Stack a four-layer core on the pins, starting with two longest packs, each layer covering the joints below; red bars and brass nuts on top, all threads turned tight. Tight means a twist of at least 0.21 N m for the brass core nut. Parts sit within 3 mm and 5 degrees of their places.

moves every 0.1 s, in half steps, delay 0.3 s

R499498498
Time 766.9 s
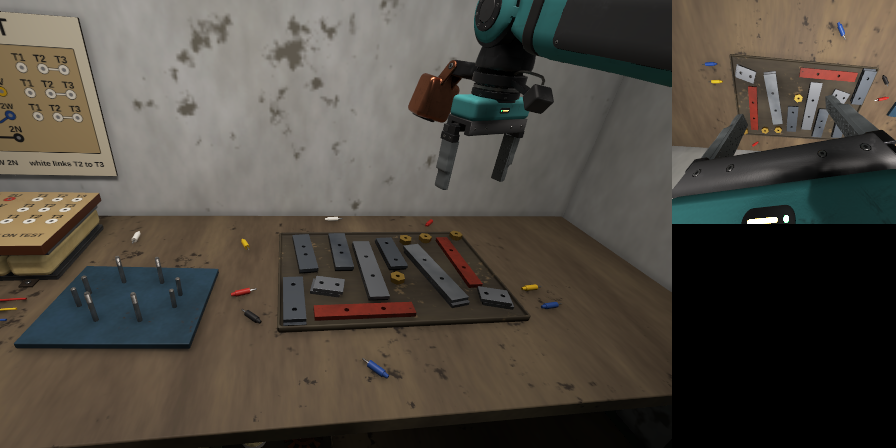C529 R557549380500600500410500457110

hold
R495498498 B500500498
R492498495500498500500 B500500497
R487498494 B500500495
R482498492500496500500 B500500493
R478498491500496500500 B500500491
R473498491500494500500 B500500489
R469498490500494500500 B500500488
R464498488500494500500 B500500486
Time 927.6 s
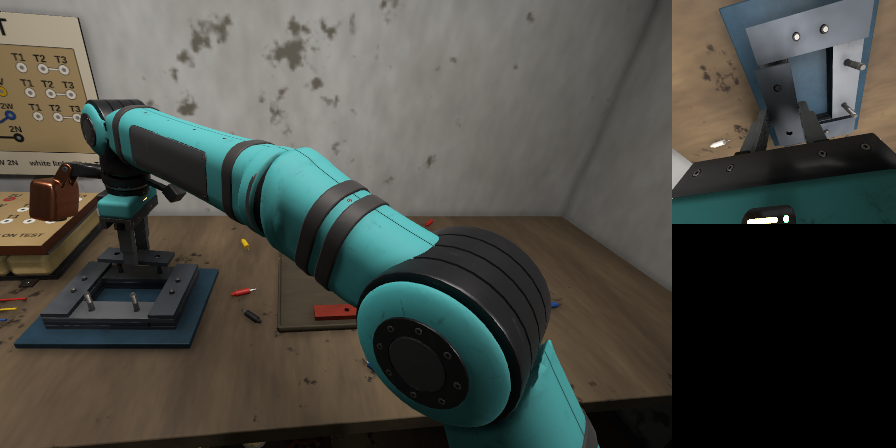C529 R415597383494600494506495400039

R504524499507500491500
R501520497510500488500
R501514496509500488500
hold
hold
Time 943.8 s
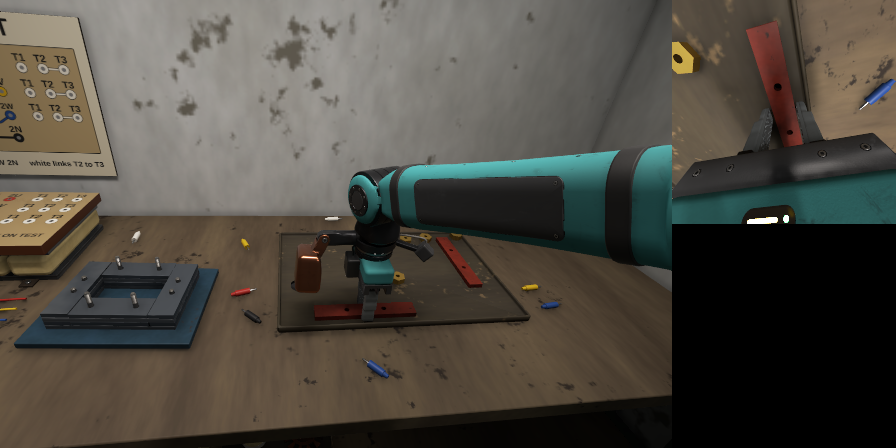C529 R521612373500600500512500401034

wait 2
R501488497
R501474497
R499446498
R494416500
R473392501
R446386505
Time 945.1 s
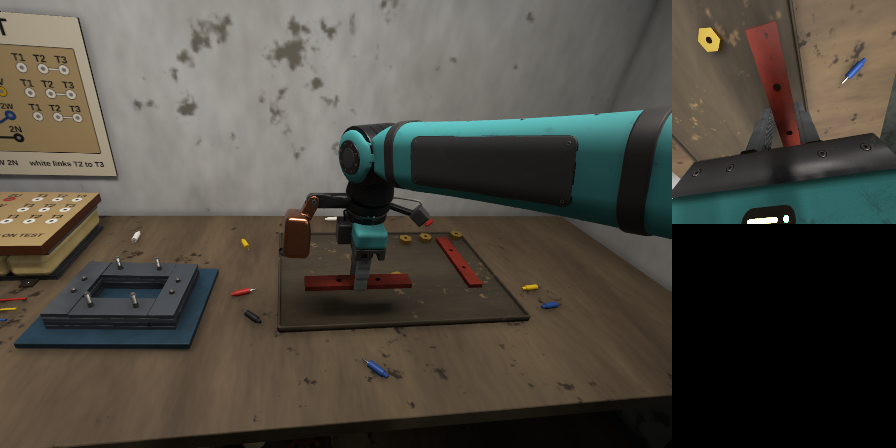C529 R515594373500600500512500401030

R355494512
R355496512499502503500
R356496514499502503500
R355496512499504503500
R355496512499504503500
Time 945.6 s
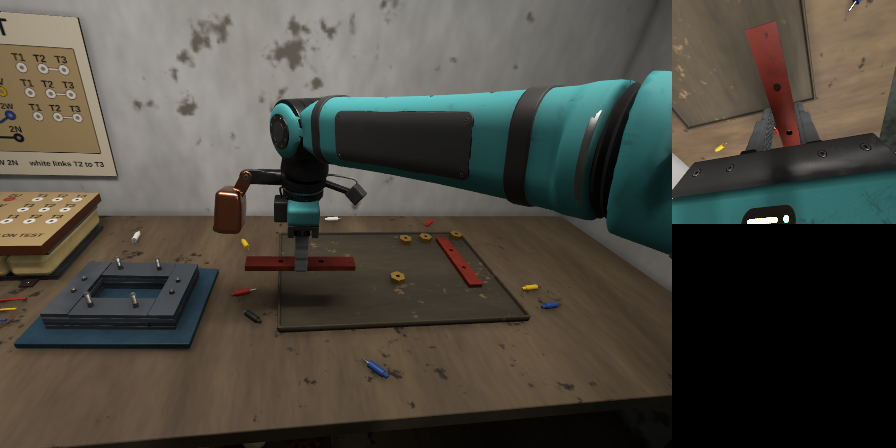C529 R488590376499600498510498401030

R355496512
R355494512499502504500
R356494514498502505500
R355494512
R356496514497502503500
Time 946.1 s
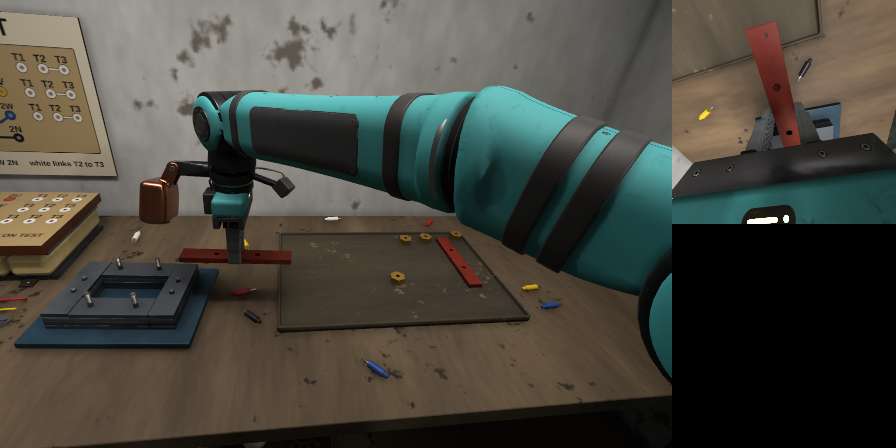C529 R459590379498600497508497400030

R357498512499502503500
R370504511
R388510509499502503500
R423514505
R454516502
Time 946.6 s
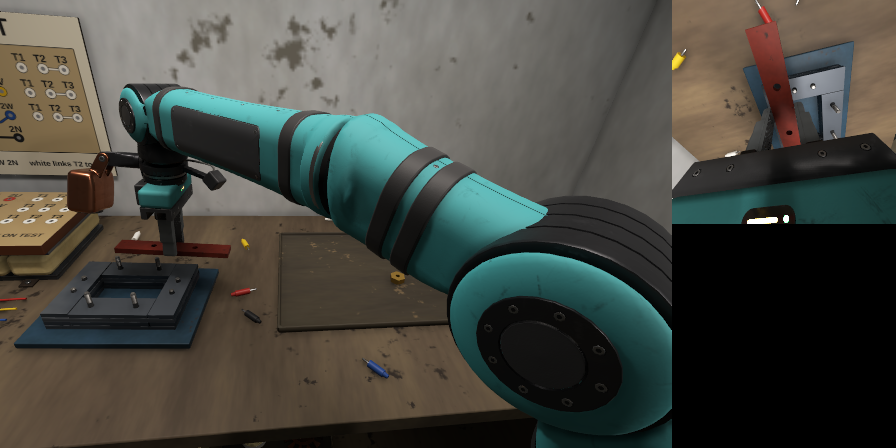C529 R431590382496600496507496400030

R480510499
hold
hold
hold
hold
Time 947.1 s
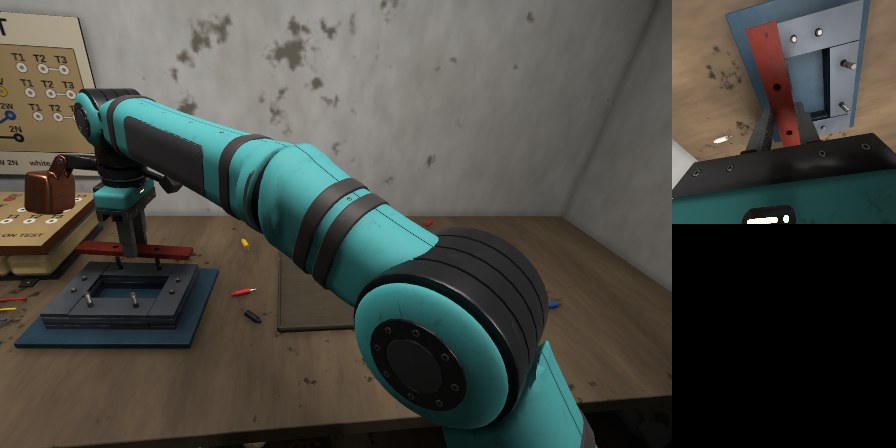C529 R415593383495600495506495400030

hold
R502494499
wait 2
R499496498
R499498498502502499500
R499508498
R499516498
R502522499
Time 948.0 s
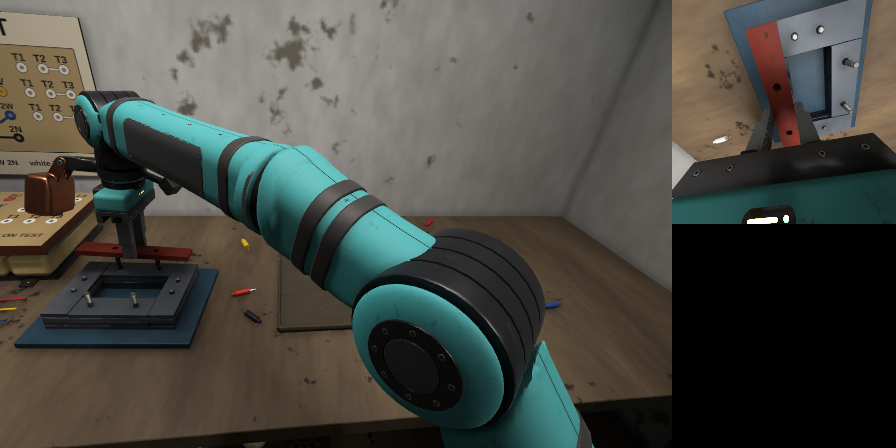C529 R415594383495600495506495400030

R504524501
R504522501
R504520501
R501516497505500496500
R499512496508500493500
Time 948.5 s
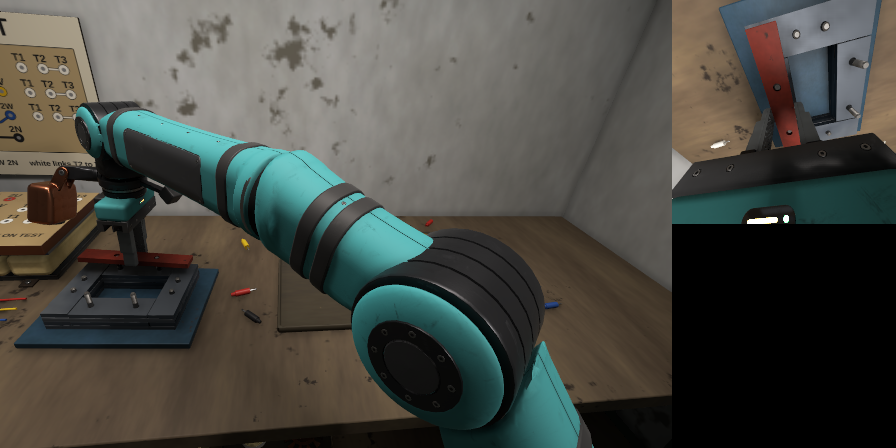C529 R415598383495600496505496400030

R499508496509500490500
R499504496
hold
hold
hold
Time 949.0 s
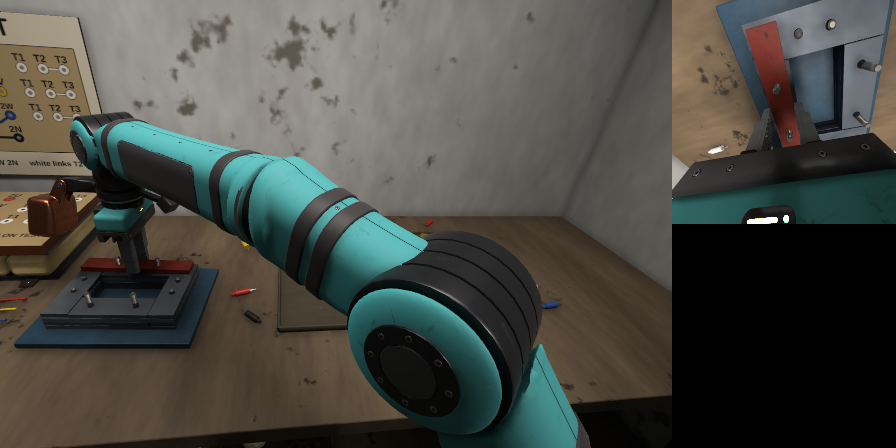C529 R415602383499600499505499400030

R501498497502500499516
hold
hold
hold
R503492497
R503482497
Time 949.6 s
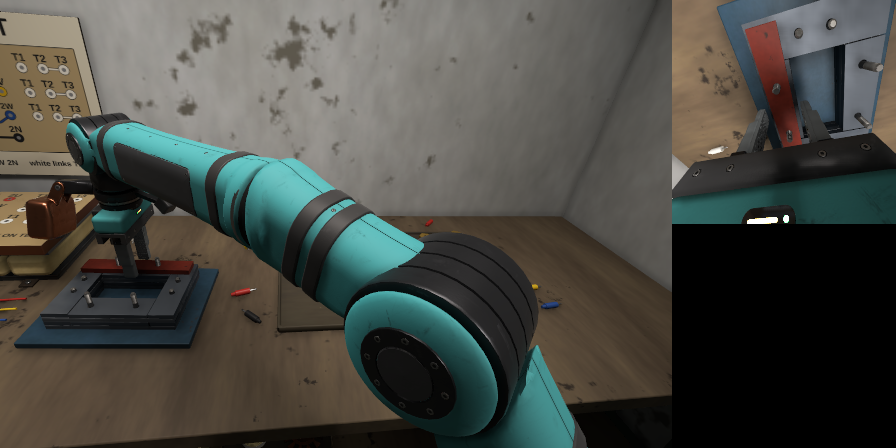C529 R415603383500600500505500400046

R515462501501504502500
R534442505501508502500
R567434514501516502500
R603446520500526500500
R630466525500534500500
